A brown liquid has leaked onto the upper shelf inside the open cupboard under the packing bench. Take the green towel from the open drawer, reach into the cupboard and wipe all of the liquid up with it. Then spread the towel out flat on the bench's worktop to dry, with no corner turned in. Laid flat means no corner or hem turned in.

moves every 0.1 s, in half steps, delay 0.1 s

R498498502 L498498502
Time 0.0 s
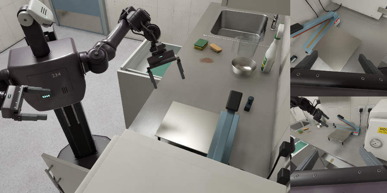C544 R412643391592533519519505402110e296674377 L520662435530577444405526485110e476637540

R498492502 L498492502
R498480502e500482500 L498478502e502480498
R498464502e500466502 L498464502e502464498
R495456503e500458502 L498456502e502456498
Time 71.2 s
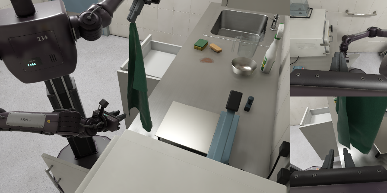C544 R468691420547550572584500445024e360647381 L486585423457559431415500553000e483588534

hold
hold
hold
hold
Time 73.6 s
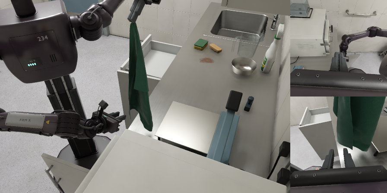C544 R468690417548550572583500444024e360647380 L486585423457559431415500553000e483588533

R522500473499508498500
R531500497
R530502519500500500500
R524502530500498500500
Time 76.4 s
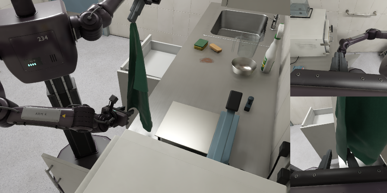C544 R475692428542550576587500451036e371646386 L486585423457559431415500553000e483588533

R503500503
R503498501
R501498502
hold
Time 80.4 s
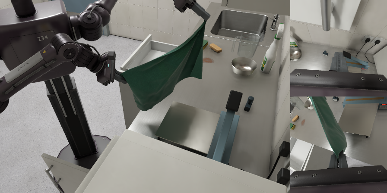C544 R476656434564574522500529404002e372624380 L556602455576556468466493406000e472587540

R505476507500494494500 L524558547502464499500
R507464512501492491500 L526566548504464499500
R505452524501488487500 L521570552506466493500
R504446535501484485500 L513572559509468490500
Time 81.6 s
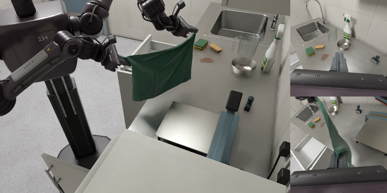C544 R480648454570560538528526407002e375627383 L554639504579545542540515410000e470572532

R500536536498492494500 L445532595512466504500e509450437
R500538536499492496500 L445530593510466505500e515466443
R502538535499494496500 L445528593511466507500e521476452
R502540535497494497500 L444530595509468507500e524484449
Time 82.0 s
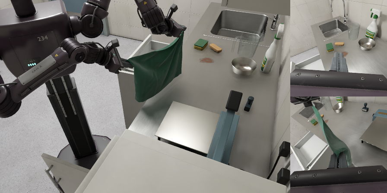C544 R481657462570559541534524409002e377631385 L543646524564542564561524424000e470562520

R500542536497494497500 L444530595509468507500e528488449
R500542536497494499500 L440528592509466507500e534492447
R502542533497494499500 L436528586507466508500e537504456
R502542529497494499500 L436526575505468509500e536508459
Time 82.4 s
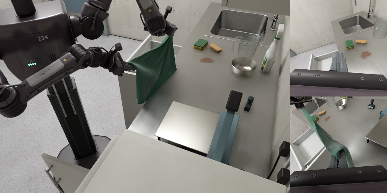C544 R482666470569559543538521410002e380635388 L531653545543540581576532444000e475558509

R499524520 L458514543505480507500e525506469
R496506508 L484502514e513506489
Le506504500
R496498500 L496498500
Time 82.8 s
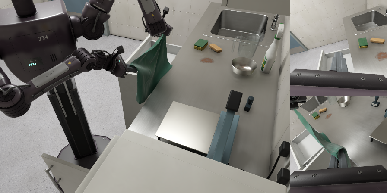C544 R483671473568559544540520411002e381637391 L524656553531539587581537454000e480559503

hold
hold
hold
R498498501
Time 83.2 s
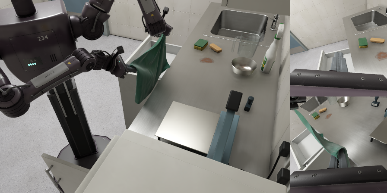C544 R483671473568559544540520410002e381637390 L524656553531539587581537454000e480559503

hold
hold
hold
hold
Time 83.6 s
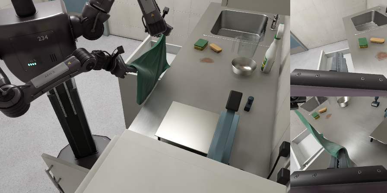C544 R483671473568559544540520411002e381637390 L524656553531539586581537454000e480559503

hold
hold
hold
hold
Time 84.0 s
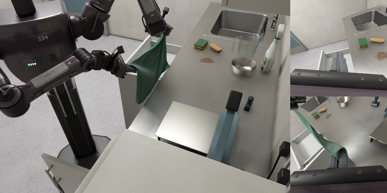C544 R483671473568559544540520410002e381637390 L524656553531539586581537454000e480559503

hold
hold
hold
hold
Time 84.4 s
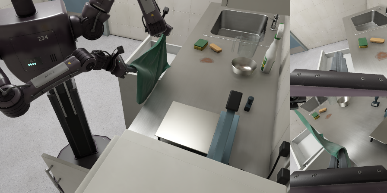C544 R483671473568559544540520410002e381637390 L524656553531539586581537454000e480559503

hold
hold
hold
hold
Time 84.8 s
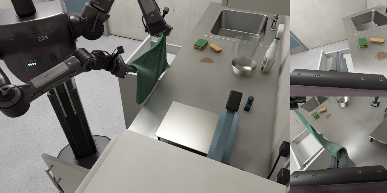C544 R483671473568559544540520410002e381637390 L524656553531539586581537454000e480559503

hold
hold
hold
hold
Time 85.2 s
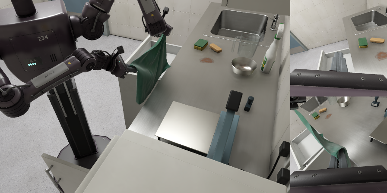C544 R483671473568559544540520411002e381637390 L524656553531539586581537454000e480559503

hold
hold
hold
R500518489498500494500 L517524483485500495500
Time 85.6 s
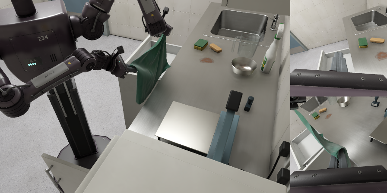C544 R483671473568559544540520410002e381637390 L524656553531539586581537454000e480559503

R505536479495500491500 L537550463472502489500
R506542475493502492500 L545558454470506488500
R505542473493502494500 L543558450472508489500
R505542473494502496500 L541556451476510492500
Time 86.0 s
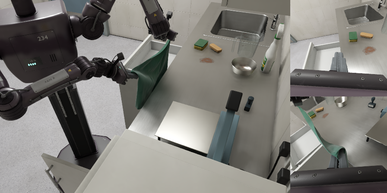C544 R484679468571557541540515409002e378640389 L532666544537552577581522446000e481561507

R505540473494502496500 L539554449479512495500
R505540473495502498500 L538552448483514495500
R505538473495504498500 L538552448486516497500
R505536473495504498500 L539552445489516498500
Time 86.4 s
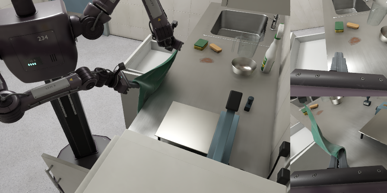C544 R486689461574557536538510408002e376642388 L543680531547561564576510435000e488569509

R504536475495502498500 L539550443490516497500
R506536475497502497500 L537548444490514497500
R506536475497502497500 L537548444493512498500
R506534476497504497500 L536546446495512498500
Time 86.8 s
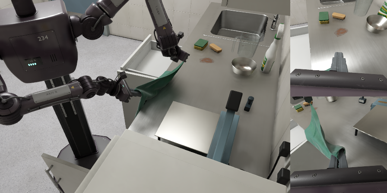C544 R488697456575557534536507407002e375644388 L551690520553564555569504428000e494576509

R507532478499504496500 L535546444495510498500
R506534481498502494500 L537544444495508498500
R508534480498502494500 L537544444495508498500
R508532482498504494500 L536544442495510498500
